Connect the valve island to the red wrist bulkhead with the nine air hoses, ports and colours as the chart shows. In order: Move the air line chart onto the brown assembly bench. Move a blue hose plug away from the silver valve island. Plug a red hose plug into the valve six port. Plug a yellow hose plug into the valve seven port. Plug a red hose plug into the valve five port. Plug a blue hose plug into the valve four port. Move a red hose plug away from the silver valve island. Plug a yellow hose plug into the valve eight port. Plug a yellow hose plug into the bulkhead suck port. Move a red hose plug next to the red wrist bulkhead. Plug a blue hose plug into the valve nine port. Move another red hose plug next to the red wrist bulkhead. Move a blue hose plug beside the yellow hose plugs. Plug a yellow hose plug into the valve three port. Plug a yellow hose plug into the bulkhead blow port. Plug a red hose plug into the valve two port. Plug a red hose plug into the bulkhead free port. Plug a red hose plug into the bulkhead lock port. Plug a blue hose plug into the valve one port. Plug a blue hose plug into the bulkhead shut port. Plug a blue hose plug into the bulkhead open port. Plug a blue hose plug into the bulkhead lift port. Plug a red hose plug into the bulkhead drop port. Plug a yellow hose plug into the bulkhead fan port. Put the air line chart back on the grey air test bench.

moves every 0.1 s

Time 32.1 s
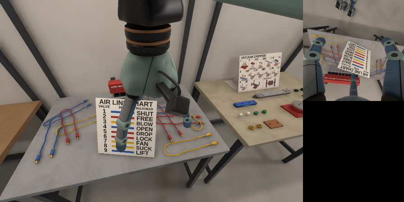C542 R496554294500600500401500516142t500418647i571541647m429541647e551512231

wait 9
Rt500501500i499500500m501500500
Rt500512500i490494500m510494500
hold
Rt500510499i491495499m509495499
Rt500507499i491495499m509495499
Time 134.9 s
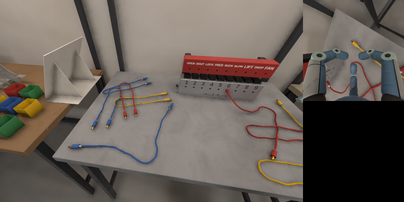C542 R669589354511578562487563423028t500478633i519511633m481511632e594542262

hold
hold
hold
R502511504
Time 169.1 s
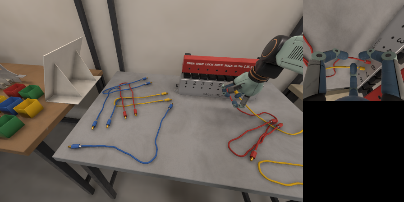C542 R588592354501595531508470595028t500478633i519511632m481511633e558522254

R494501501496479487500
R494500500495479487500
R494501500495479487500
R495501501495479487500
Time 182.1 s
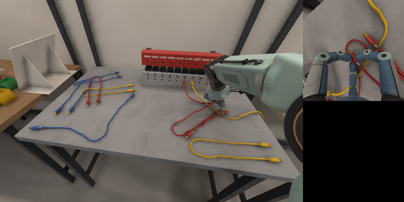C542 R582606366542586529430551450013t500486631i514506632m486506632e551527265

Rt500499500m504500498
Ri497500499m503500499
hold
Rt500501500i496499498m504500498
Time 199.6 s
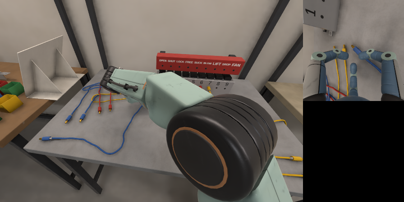C542 R487607373533578554460563433027t500478633i519511632m481511633e518538272

R508522506
R504518504
R501511502
R500504500
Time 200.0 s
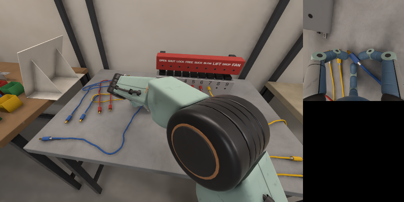C542 R490614375532578554460563433027t500478633i519510632m482510633e518540274

hold
hold
R500504500t500505500i496499501m505498500
R500506500
R500506501t500505500i496499501
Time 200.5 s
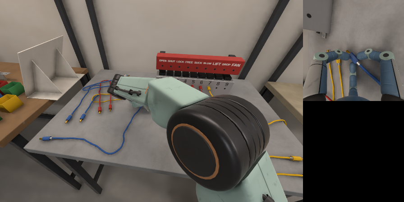C542 R490614375532578554460563433019t500483633i516507632m484507632e518540274

Rt500501499i498501499m503500499
Rt500503498i494500497m505499497
R500504501i495500498
R500501501500501500500m504500499
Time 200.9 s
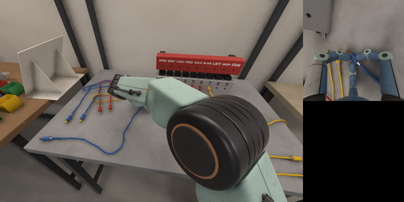C542 R490614375532578554460563433015t500484631i515506631m486506631e518540274

R500498501m504500499
R500494501i495499498m505499498
R500489500t500502499i494499497m506498497
R500486499t500502499i494498496m506498496
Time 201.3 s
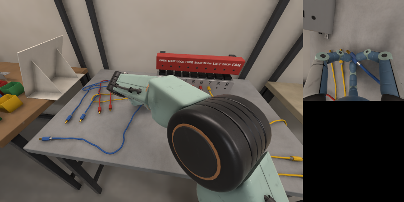C542 R490611375533578554460563433014t500486630i514507632m486506632e518540273

R500486500t500502499i493498496m507497496
R500491500t500502499i492497495m508497495
Rt500502499
R500499500
Rt500501500i492498495m508498495
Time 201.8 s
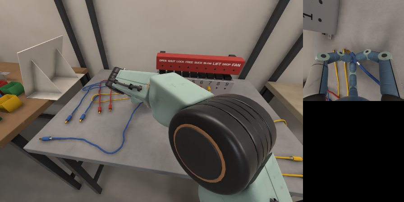C542 R490608375533578554460563433013t500488629i514506632m486506632e518539272

R500499500i491497495m509498495
R503495500500505500500t500503499i488496492m512496492
R506490500500511499500
R511484500499517498500t500504498i487495491m513495491
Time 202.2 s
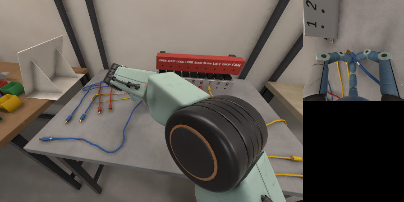C542 R492605374539578549453563438012t500488629i514506632m486506632e517540273

R518479499498521497500i486495490m514495490
R530476499496522495500
R541476499495521493500t500502499m514496490
R548480500493517491500t500502500
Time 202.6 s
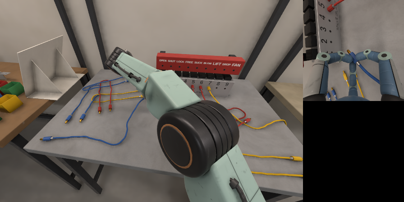C542 R507594373558576530440564451011t500489628i514506632m486506632e515548279

R552483499491512490500
R552489499490502489500
R551493498490493489500t500501500
R544497497491486490500i486496490
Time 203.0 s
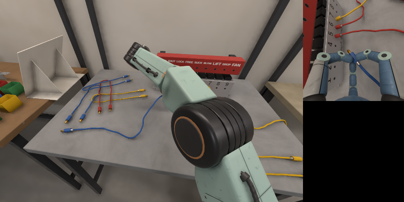C542 R529590372569570520451564441012t500489628i514506632m486506632e521547282

R536501498492481490500m514497490
R527505500494478492500t500501501
R518507501497477494500
R512508501498476495500
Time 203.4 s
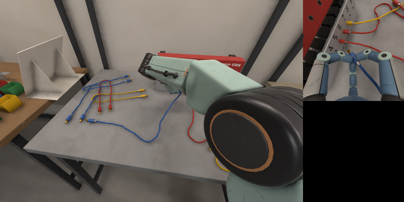C542 R540592372567564538482563425012t500489629i514506632m486506632e531535272

R506508502499476496500
R504509503499476497500t500500501
R505510505499477496500m514498491
R507513512499480494500i487497491
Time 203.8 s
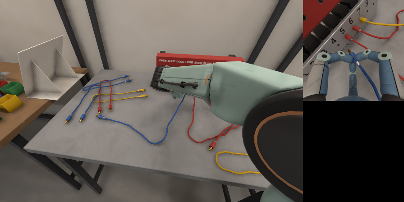C542 R542596375556561556510562422012t500489629i514506632m486506632e537527264

R509517518500484493500
R509515518500490495500
R508510515500495498500t500499501m514499491
R504505509
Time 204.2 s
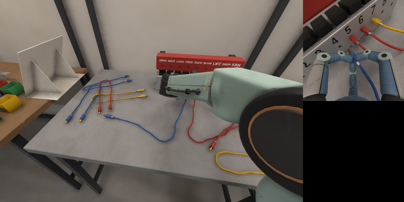C542 R546602383550558564527560425012t500489629i514506632m486506632e538529267

Rt500499502
R500500500t500500501
Ri486497490m514498490
Ri487497491m514499491
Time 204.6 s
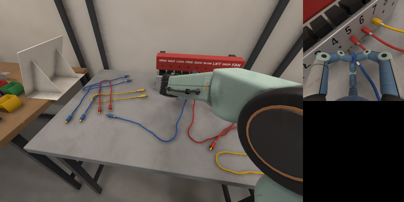C542 R546602383550558565527560425012t500488630i514507632m486506632e538530267

hold
R499499501m513499491
R498497504
R496495508t500500501i488497492
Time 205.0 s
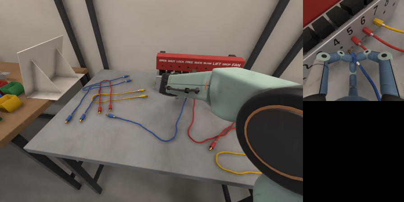C542 R545601384550558565527560425012t500488630i514506632m486506632e538530268

R495494510
R495495510i487497491
R497498508i488498492m513500492
R499502505
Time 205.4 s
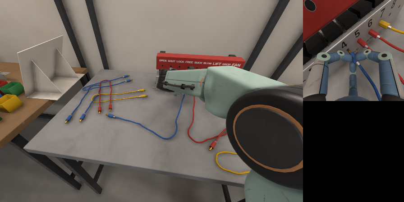C542 R544600388550558565527560425013t500488631i514507632m486506632e537532270

R501504503
R501504503t500499500
R500503502
R500502502
